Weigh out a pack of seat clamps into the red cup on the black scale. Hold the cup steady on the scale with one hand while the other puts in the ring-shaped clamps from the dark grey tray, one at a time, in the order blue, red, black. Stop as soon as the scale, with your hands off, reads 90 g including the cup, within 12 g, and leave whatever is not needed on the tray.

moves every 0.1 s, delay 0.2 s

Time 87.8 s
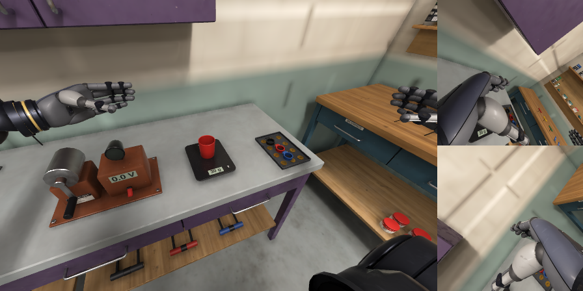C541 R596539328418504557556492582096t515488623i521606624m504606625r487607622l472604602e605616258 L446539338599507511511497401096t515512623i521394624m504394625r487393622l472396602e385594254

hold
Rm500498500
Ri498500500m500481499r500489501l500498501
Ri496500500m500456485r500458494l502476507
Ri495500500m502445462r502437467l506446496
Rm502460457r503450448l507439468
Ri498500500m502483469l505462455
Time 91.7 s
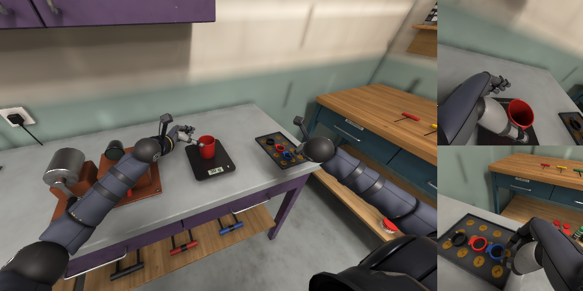C541 R579616373475584548589500546008t515530625i515563626m506544574r490540566l479539560e619594277 L479600380578550537543500410095t515508624i521399625m504398625r487398622l472399604e410599274

hold
R494508507 L506512502t500495500i500505500m500505500r500505500l500504502
R488517514 L513524505
R488521515 L521531509t500498500i500501500m500501500r500504500
R492520511 L525529511t500490501i500504500m500503500
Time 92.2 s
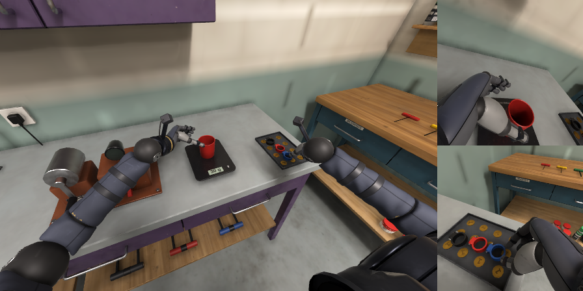C541 R578617374475584548589500546008t515530625i515563626m506544574r490540566l479539560e618595279 L480602381578550538543500410092t515507624i521400626m504400625r488399622l472400604e411600274

R496517504e495506502 L522520509t500499500i500499500m500501500
R499513500 L516511506t500491501i500505501m500503500
R500507499 L508505503t500504499i500499500m500501500
hold
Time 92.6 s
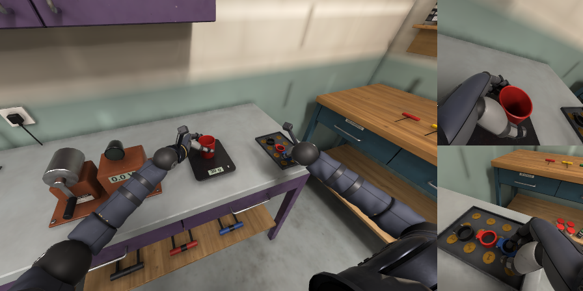C541 R574626379475584548589500546008t515530625i515563626m506544574r490540566l479539560e614599281 L489613384578550537543500410079t515499625i521405626m504404625r488403622l472403606e421603276

Rt500500499 Lm500499500
hold
Rt500506500i501495500 Lt500495500i500502500m500504500r500504500l500502501
Rt500505500i501494500 Lt500487500i500510500m500512500r500512500l501508503
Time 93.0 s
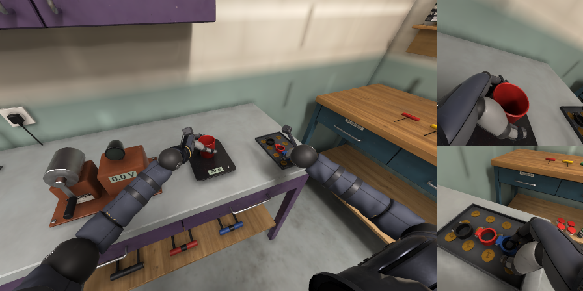C541 R574628379475584548589500546008t515531624i515563626m506544574r490540566l479539560e614599281 L491615386578550538543500410083t515502624i521404626m504404625r488403622l472403606e423603277

Ri501494500 Lt500487500i500510500m500512500r500512500l501509503
Rt499505500i500494500 Lt500495500i500509499m500505500r500505500l500509502
Ri500494500 Lt500497500i500503500m500504500r500504500l500506501
Rt500505500i501494499 Li500504500
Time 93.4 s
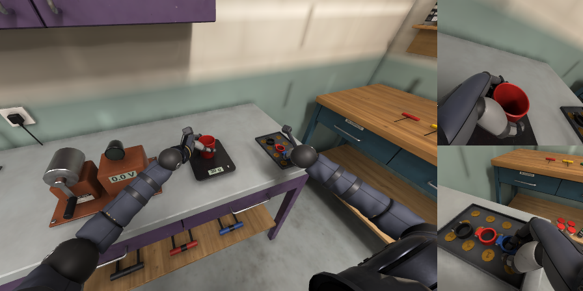C541 R574628379475584548589500546000t516535624i516557626m506544574r490540566l479539560e614599281 L491615386578550538543500410061t515490624i521414626m504415625r488414622l473411609e423603277

Rt500506499 Lt500496500i500501500m500502500
Ri501495498r500500499 Lt500492500i500503500m500502500r500501500l500504500
R499499500t500505498i501495498m500500497r500500497l500500498
R499491500i501494498 Lt500492500i500503500m500503500l500504500
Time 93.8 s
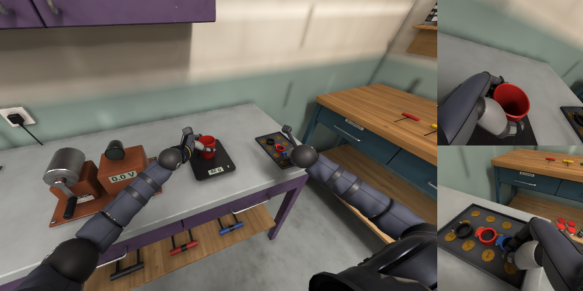C541 R574628379475584548589500546000t516540625i517552626m506544574r490540566l479539560e614599281 L491615386578550538543500410057t515489624i521417626m504417625r488416622l473416610e423603277

R497481500m500500497r500500497l500500497 Lm500504499r500502500
R490470500500497500500t500504499m500500497r500501498 Lt499493499
R482462501499493501500e500488516
R476458501498488501500m500500498r500501498l500501498e500484518 Lt499495500i500502500m500503500
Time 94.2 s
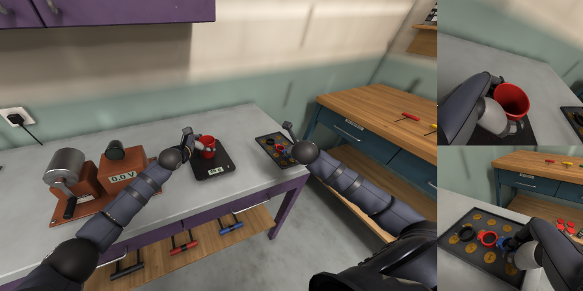C541 R572620379474584548588500548000t515540624i517551625m506544570r490541562l479539557e614598284 L491615386578550538543500410056t516488625i521418626m504417625r487416622l473420610e423603277

R472459501498484501500e500484518 Lt499496500i500501500m500502500r500501500
R469464502498482502500 Lt499497500
R467470502498481502500t501505498m500500499 Li500500499
R465477502498481502500t501506498i501493498r499500499 L500500500
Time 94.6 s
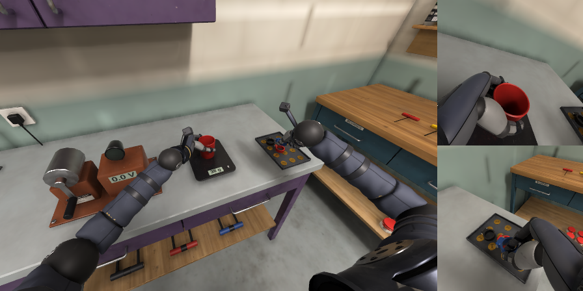C541 R562605379465585540578503563000t515540625i517551625m506544569r490541561l478540555e614593290 L491615386578550538543500410056t515489625i521418626m504417625r487416622l473420610e423603277

R463482502498481502500t501507498m500500498l501500499 Lt500496500
R462487502498481502500i501492497m500500497r500501498l500501498 Li500501501
R461491503498482502500i501492497r500501498 Lt500495500
R459495503498482503500t501508497m500501498r500501498l500501498
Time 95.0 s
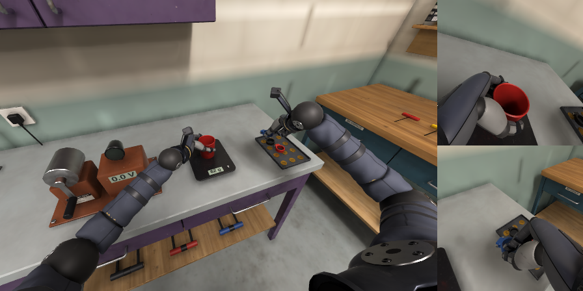C541 R546596380453585525557507582000t516540624i517551626m506544567r490541560l478540554e609591298 L491615386578550538543500410056t515489624i521418625m504417625r487416622l473420610e423603277

R458497502498482503500t500507498i501493498
R457499502498482502500t500508497 Lt500494500i500502500m500503500
R455500503498481502500t500507498 Lt500493500
R452501503498481502500t501504499i501495499m500500501r500500501l501499501
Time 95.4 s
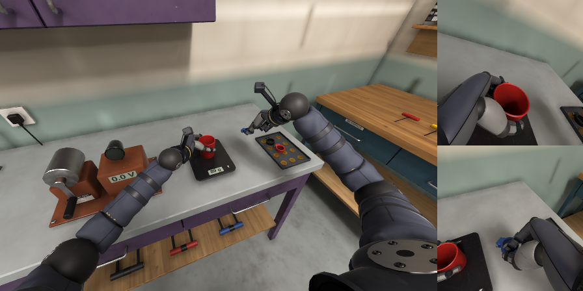C541 R528594380446584508532511594000t515540624i517551626m506545564r490542557l478541552e600593307 L491615386578550538543500410056t515489625i521418626m504417625r487416622l473420610e423603277

R449502502498483502500m500499502r500499502l501499502 Lt500494499
R448503502499490502500 Lt500495499
R451505501500496501500i500497499m500499502 Lt499496500i500501500
R461505500 Lt499497500m500502500
